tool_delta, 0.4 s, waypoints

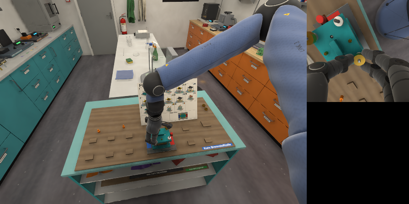R 5 630 397, 0 100 1, -38 1 -92, 12, tips 0 -18 177, 15 17 178, -15 16 178. Base. Head -4 42. Camera 759, 0 67 74, 100 0 0

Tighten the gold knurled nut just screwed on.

R503501500500501591488t500520491i500487495m500487495 B500500500 E499500
